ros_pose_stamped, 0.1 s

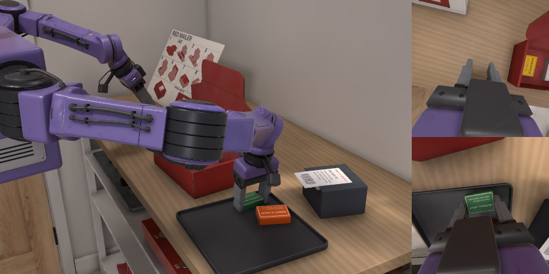R 528 -260 20, 2 21 -98, 100 -8 0, 59. L 509 240 144, 50 -3 -86, -6 -100 0, 36. Base. Camera -72 -1025 596, 49 78 -39, 84 -54 -3
right_pose: {position: {x: 0.5277, y: -0.2597, z: 0.0197}, orientation: {x: -0.731, y: -0.674, z: -0.078, w: 0.071}}
right_gripper: {position: 0.0594}
left_pose: {position: {x: 0.5089, y: 0.2396, z: 0.1441}, orientation: {x: 0.965, y: -0.030, z: 0.261, w: 0.006}}
left_gripper: {position: 0.0359}
base: {forward: 0.0000, left: 0.0000, turn_left: 0.000}

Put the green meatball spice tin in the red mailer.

right_pose: {position: {x: 0.5278, y: -0.2598, z: 0.0355}, orientation: {x: -0.731, y: -0.674, z: -0.077, w: 0.072}}
right_gripper: {position: 0.0566}
left_pose: {position: {x: 0.5089, y: 0.2398, z: 0.1439}, orientation: {x: 0.965, y: -0.030, z: 0.261, w: 0.006}}
base: {forward: 0.0001, left: 0.0000, turn_left: 0.000}
